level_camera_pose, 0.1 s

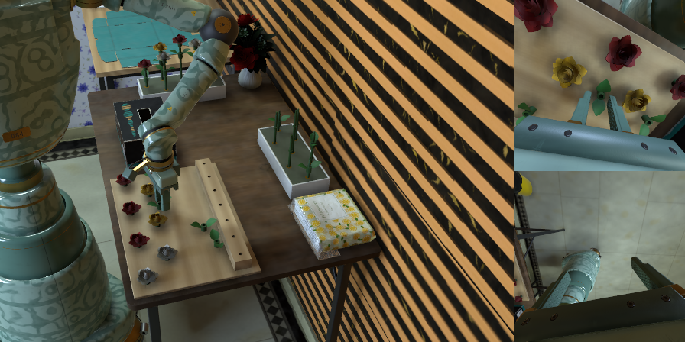R -632 757 746, 0 100 0, -83 0 -55, 110. L -200 1010 1134, -1 100 1, -49 -2 87, 30. Base. Camera 1040, 2 62 78, 100 -4 0
R342689436500600500417500445110 L450753534499600501451498587030 B500500500

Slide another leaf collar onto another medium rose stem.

L450753534499600501451499587030
